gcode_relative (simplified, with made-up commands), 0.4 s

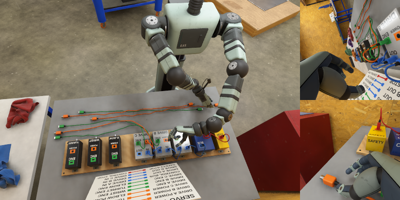R 355 185 859, 0 74 -67, 100 -1 -1, 16, tips 12 19 104, 13 59 105, 5 37 62, -8 34 56. L 618 -166 1027, 58 -59 -57, 67 74 -9, 20, tips 12 -17 105, 12 -62 105, 5 -36 62, -8 -34 55. Base. Camera 793 -331 1778, -48 10 -87, 13 99 4

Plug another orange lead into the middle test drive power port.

T1 G91 G1 X-0.4 Y6.0 Z-2.6 A0.0 B0.0 C0.0 S15.9
T2 G91 G1 X-0.2 Y-0.5 Z0.0 A0.0 B0.0 C0.0 S19.6
